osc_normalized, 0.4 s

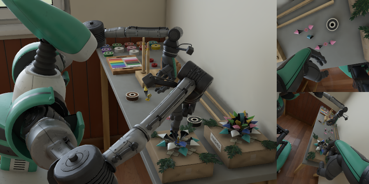R 415 -228 254, -8 8 -99, 25 97 6, 13, tips 17 27 106, 17 66 108, 6 44 74, -10 40 66, -22 39 59. L 513 253 147, -75 -22 -63, -57 -27 77, 21, tips 15 -29 125, 24 -65 126, 6 -65 125, -9 -40 66, -21 -39 59. Base. Camera 99 -1099 774, 22 88 -42, 97 -24 0

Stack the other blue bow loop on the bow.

[0.000, 0.000, 0.000, 0.000, 0.000, 0.000, 0.73, 0.000, 0.000, 0.000, 0.000, 0.000, 0.000, 0.000, 0.000, 0.000, 0.000, 0.000, 0.000, 0.000, 0.000, 0.000, 0.029, 0.556, 0.078, -0.040, 0.004, -0.836, 0.56, 0.000, 0.000, 0.000, 0.000, 0.000, 0.000, 0.000, 0.000, 0.000, 0.000, 0.000, 0.000, 0.000, 0.000, 0.000, 0.000, 0.000, 0.000]
